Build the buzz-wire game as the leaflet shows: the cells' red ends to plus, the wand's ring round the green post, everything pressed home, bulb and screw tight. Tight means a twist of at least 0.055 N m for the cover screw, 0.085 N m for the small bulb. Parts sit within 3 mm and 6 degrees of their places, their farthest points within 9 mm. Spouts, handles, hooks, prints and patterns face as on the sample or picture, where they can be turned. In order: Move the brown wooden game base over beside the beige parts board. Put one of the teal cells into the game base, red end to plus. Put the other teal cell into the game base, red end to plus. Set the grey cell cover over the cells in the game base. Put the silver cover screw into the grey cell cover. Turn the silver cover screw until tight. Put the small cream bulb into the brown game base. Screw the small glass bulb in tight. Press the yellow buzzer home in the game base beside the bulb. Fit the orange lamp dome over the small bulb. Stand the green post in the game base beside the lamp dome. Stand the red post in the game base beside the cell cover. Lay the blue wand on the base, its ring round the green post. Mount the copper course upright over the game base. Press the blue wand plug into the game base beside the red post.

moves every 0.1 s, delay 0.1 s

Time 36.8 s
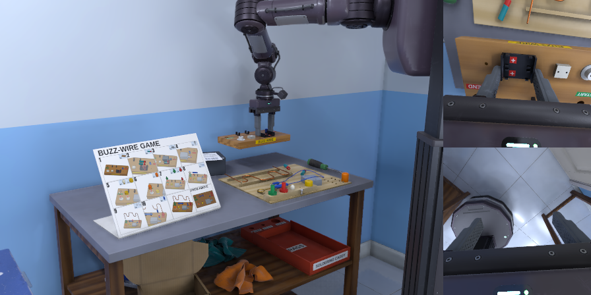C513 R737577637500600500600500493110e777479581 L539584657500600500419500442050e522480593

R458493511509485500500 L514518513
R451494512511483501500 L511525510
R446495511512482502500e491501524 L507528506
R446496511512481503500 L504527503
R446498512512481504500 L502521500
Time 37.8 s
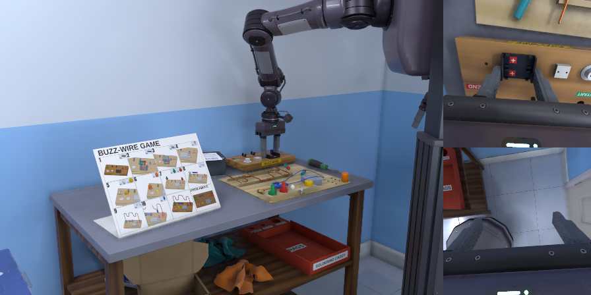C513 R680574650477591534583500556110e765484604 L546606663500600500419500442050e529489607

R445506510509481509500e481514519
R446507510509482509500e480516518 L501500498501501500514
R447508509508482509500e477517518
R446510508508481510500e475518517
R446512508507481511500e473519516
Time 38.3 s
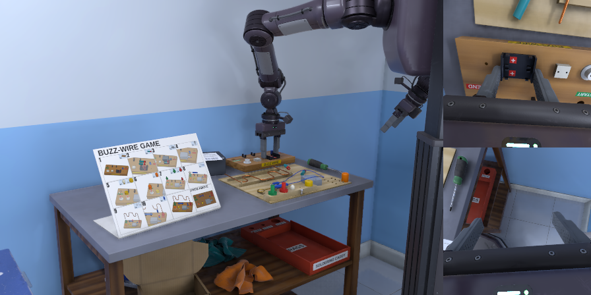C513 R650579656451580535558500581110e754492615 L546606663500600500418500443051e530490607

R448513508506481511500e470520515
R449515508505482511500e466521514 L501499499
R450517507504482512500e461522513
R452519505503482512500e458523510
R457519505503483511500e457523507
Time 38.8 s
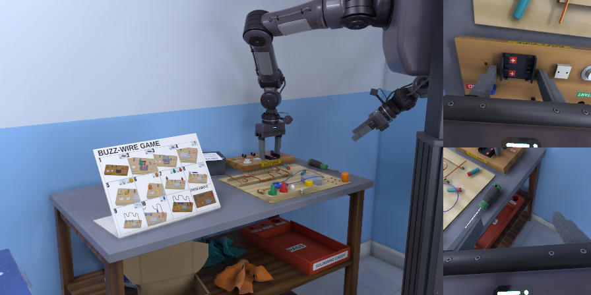C513 R620587660426564520526501597110e736503623 L546607663500600500418500443064e529490607

R469515503502487508500e463518504
R481511502501491506500
R492505501
hold
hold
